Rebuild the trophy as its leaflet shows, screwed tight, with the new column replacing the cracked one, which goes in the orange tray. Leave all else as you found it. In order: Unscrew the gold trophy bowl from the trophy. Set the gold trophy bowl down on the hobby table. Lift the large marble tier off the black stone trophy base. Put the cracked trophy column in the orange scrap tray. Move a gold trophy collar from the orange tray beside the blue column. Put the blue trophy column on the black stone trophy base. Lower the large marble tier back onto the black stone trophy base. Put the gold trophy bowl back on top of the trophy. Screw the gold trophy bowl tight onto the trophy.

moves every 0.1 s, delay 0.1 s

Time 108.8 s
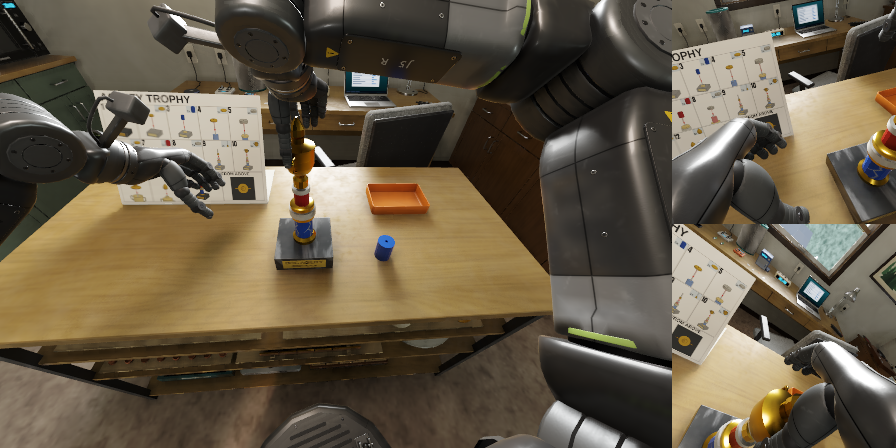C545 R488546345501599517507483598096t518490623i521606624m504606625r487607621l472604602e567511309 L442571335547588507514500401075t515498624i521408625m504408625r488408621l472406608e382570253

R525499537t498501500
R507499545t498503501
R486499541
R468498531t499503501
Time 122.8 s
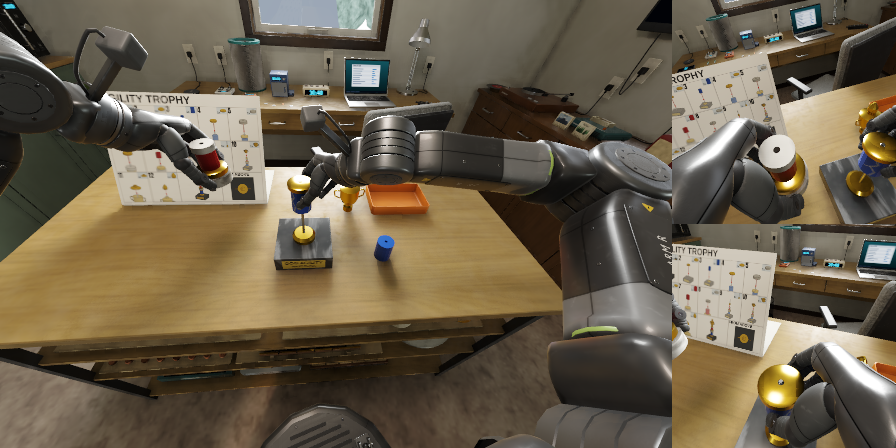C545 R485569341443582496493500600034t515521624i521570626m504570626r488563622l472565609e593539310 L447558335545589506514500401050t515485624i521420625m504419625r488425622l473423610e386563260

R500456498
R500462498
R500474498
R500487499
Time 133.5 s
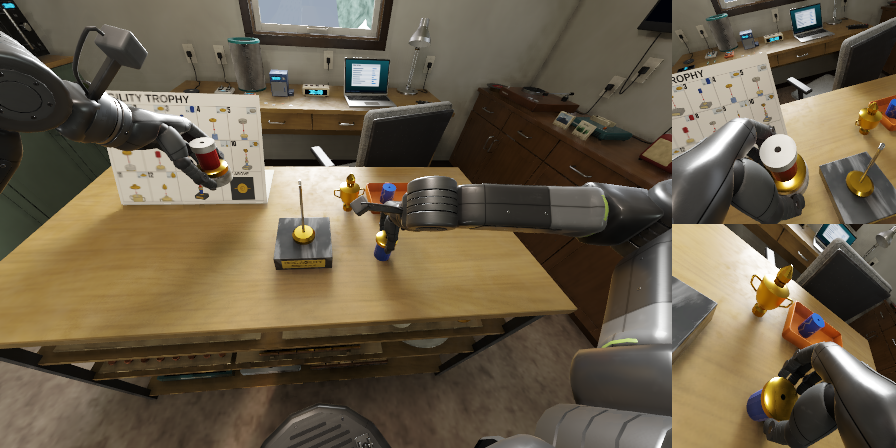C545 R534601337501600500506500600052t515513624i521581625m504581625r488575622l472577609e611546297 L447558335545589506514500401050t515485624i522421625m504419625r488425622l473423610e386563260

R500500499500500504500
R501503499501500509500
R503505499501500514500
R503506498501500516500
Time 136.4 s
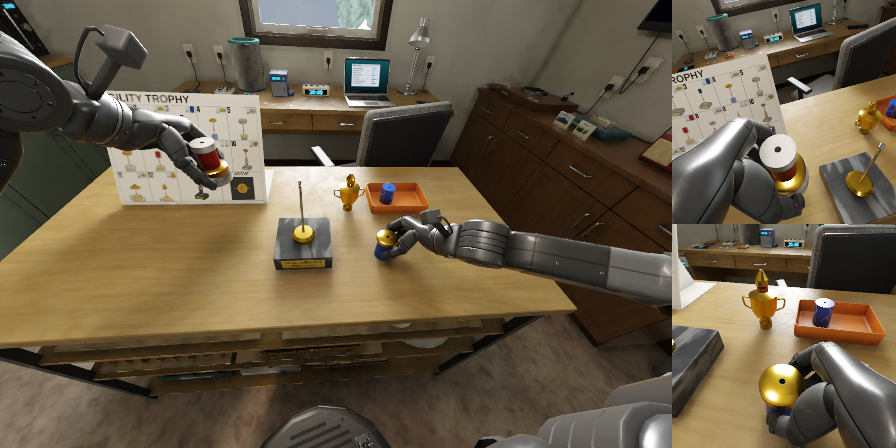C545 R535606337442582504506500600033t515523624i521571626m504571625r488566622l472568610e628554270 L447558336545589506514500401050t515485624i522421625m504419625r488425622l473423610e386563260

R488453499
R478451501501498500500i499487497
R470451502501497500500
R465453502500496500500e482484536
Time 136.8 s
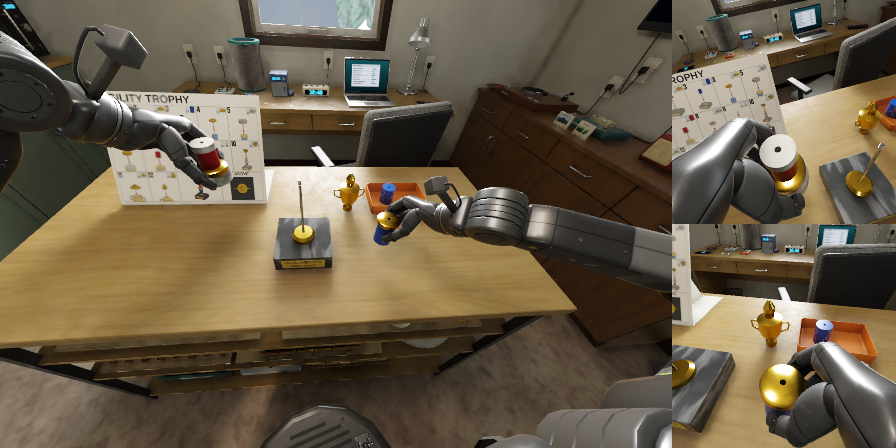C545 R529589337443582503505500600033t515522624i522570625m504571626r488563622l472565610e625552277 L447558336545589506514500401050t515485624i522421625m504419625r488425622l473423610e386563260

R465453502500496500500
R466453502500497500500
R466454501500497500500
R465454502500497500500 Lt500479496i499513498
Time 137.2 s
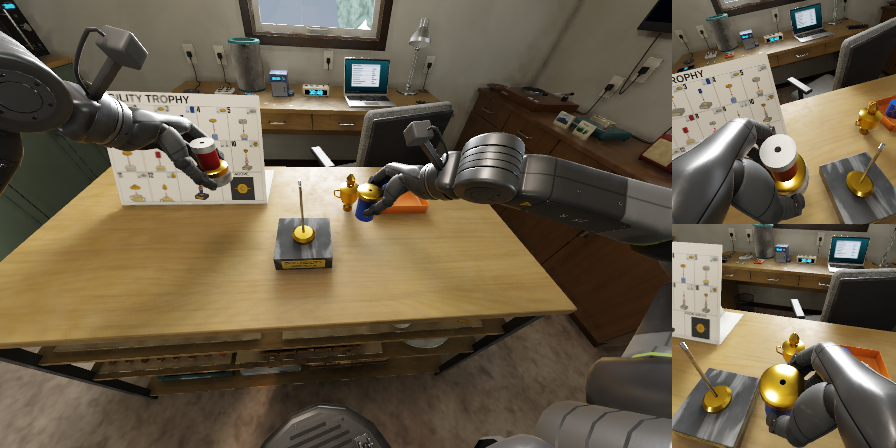C545 R514568339443582499500501600033t515522624i522570626m504571626r488563622l472565610e616544291 L447558336545589506514500401050t515485624i522421625m504419625r488425622l473423610e386563260

R465455502500497500500
R464462502501497501500e469475524
R462472501501497501500
R460486502500497500500
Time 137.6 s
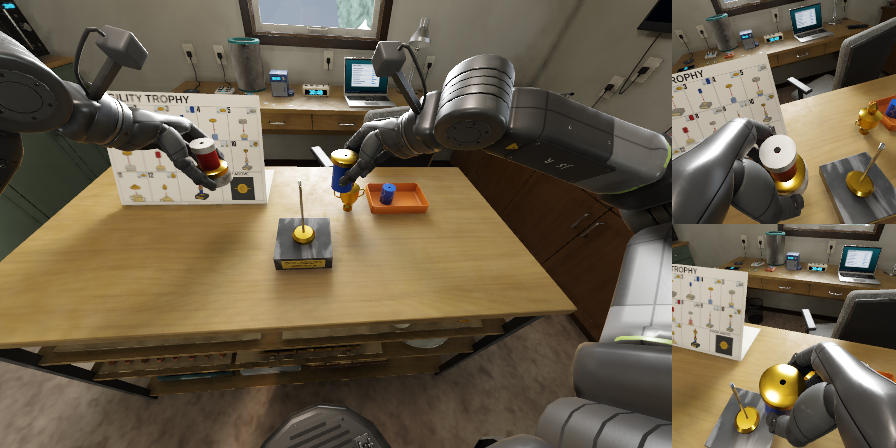C545 R502555340443582497496500600033t515522624i522570626m504571626r488563622l472565610e604534301 L447558335545589506514500401050t514485624i521421625m504419625r488425622l473423610e386563260

R460496502500498500500
R466503502
R474503501501499501500
R485501499 Lt503479496r500501500
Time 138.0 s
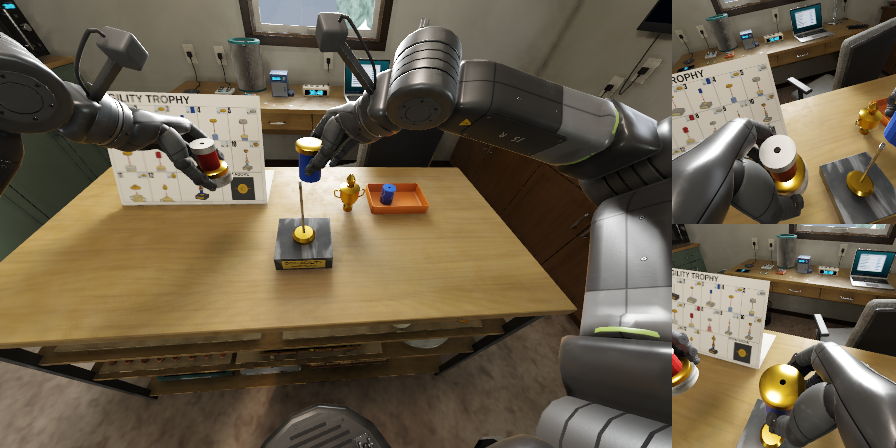C545 R487554341443582496494501600033t515522624i522570626m504571626r488563622l472565610e593531308 L447558335545589506514500401050t514485624i521421625m504419625r488425622l473423610e387563260

hold
R500499499500500500500
hold
hold
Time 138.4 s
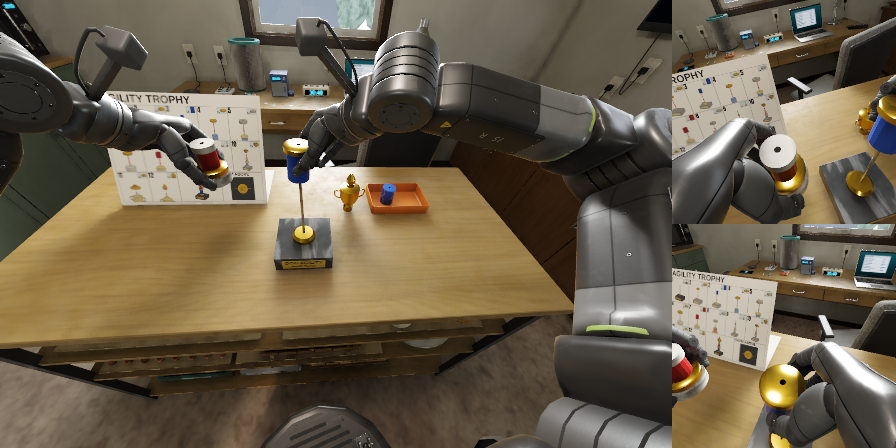C545 R485554341443582496493500600033t515522624i522570626m504571626r488563622l472565610e591531309 L447558335545589506514500401050t515485624i521421625m504419625r488426622l473423610e386563260

R500501499502500498500
R500503499503500496500
R500505498502500496500
R500507498
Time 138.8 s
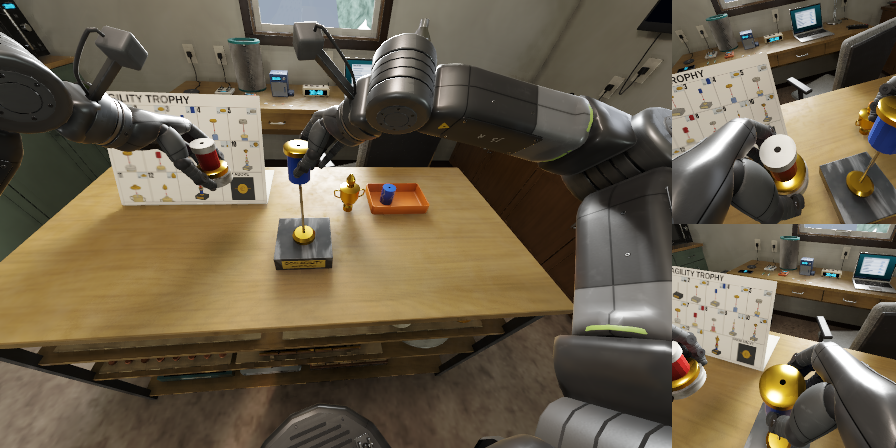C545 R485555341446584498493498600033t515522624i522570626m504571626r488563622l472565610e590531309 L447558335545589506514500401050t515485624i521421625m504419625r488426622l473423610e386563260

R501512499
R501517499e503505500
R501524499
R500528499
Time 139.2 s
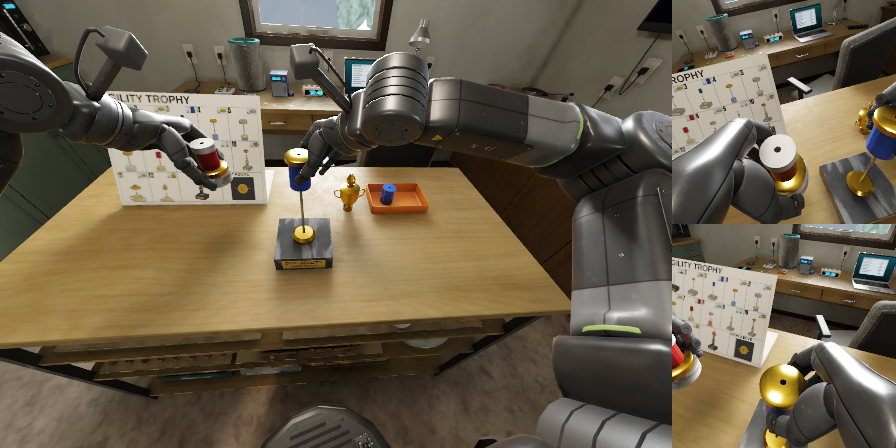C545 R485561341446584497493498600033t515522624i522570626m504570626r488563622l472565610e591533310 L447558335545589506514500401050t515485624i521421625m504419625r488426622l473423610e386563260

R500531499
R501531499
R501531499
R501531499
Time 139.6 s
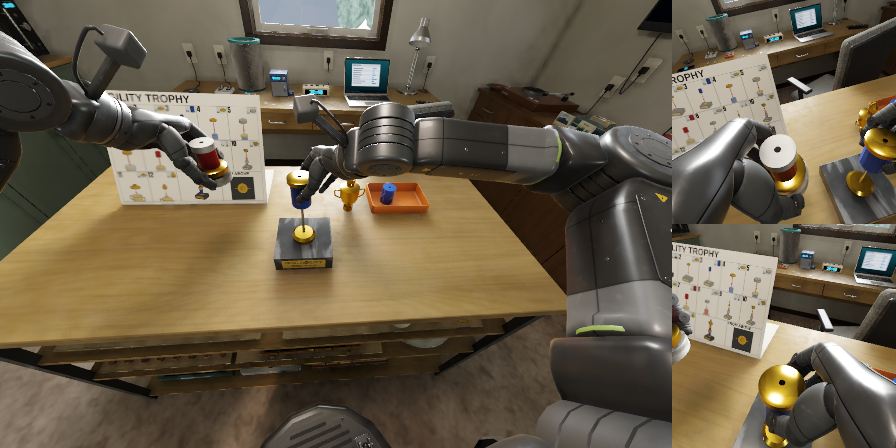C545 R485574341446584497493498600033t516522624i522570626m504570626r488563622l472565610e592539311 L447558335545589506514500401050t515485624i521421625m504419625r488426622l473423610e387563260

R501531499
R501531499
R500527499e499511502
R500524499
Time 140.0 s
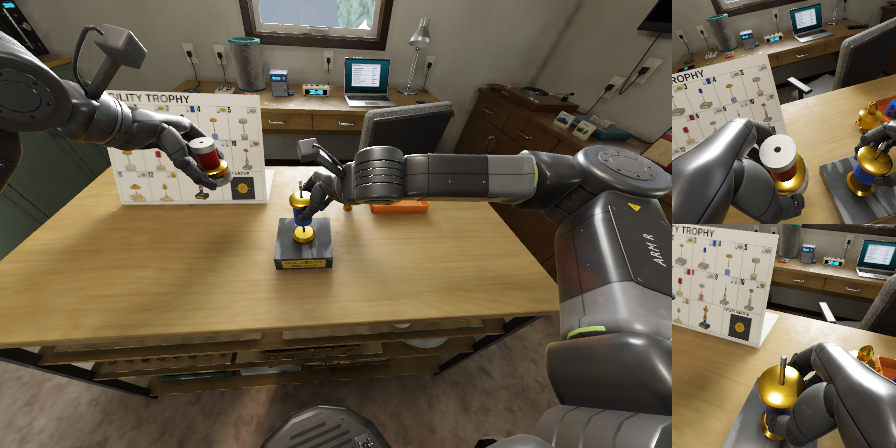C545 R485587341446584497493498600033t516522624i522570626m504570626r488563622l472565610e592545312 L447558335545589506514500401050t515485624i521421625m504419625r488426622l473423610e387563260

R500517499
R501512499
R501505499
hold
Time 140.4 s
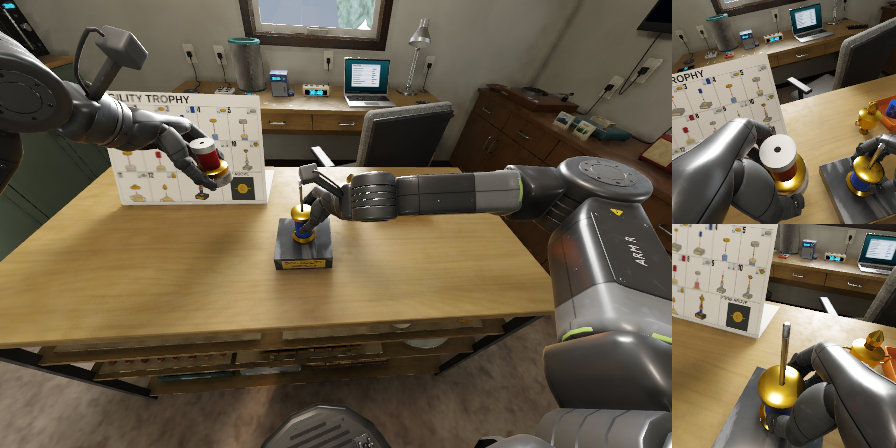C545 R485593341446584498493498600033t516522624i522570626m504570626r488563622l472565610e592548312 L447558335545589506514500401050t515485624i521421625m504419625r488426622l473423610e386563260

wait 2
Rt500510498i499493498m500496498
Rt500501500i500500501m500499500
Rt500499500i500501500m500501500r500501500l500501500
Rt500499500i500502500m500502500r500502500l500502500
R500500499t500498500i500502499m500503500r500503500l500503500
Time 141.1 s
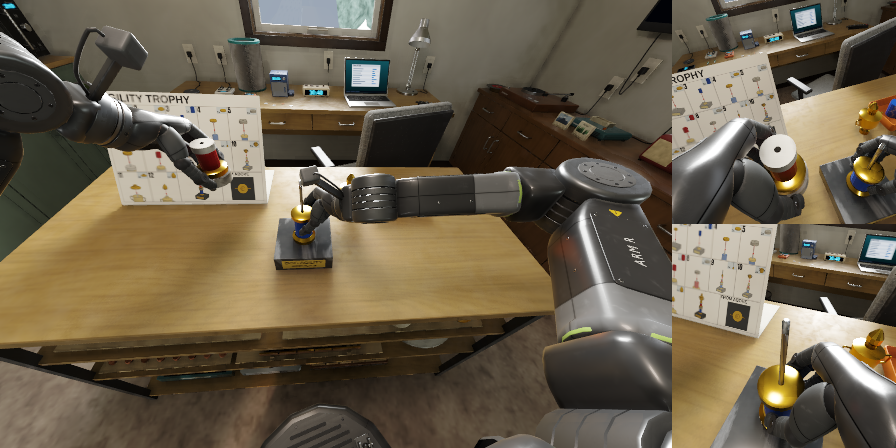C545 R485594341446584498493498600037t516520624i522572626m504572626r488564622l472566610e592548312 L447558335545589506514500401050t515485624i521421625m504419625r488426622l473423610e386563260

Rt500498500i500503500m500503500r500504500l500504500
Rt499492500i500508500m500508500r500513500l500512500
R502498499t499488500i499513500m500512500r500518500l499520500
R514496499t499484500i499516500m500516500r500522500l499521498
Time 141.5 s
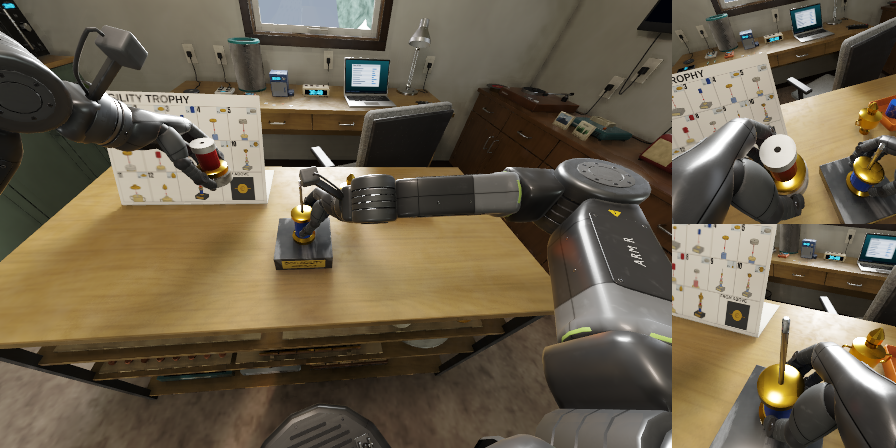C545 R486594341447584497493498600057t515510624i521583626m504582626r487580622l471583610e592548312 L447558335545589506514500401050t515485624i521421625m504419625r488426622l473423610e387563260

R527493500501500499500t500483500i499517500m500517500r500520500l501518496 L502498499
R536483501501500496500t500485500i500515500m500515500r500517499l501513495 L510498500
R537473501500500493500t500491500r500511499l501509496 L520498501
R533463504500500488500 L530499503
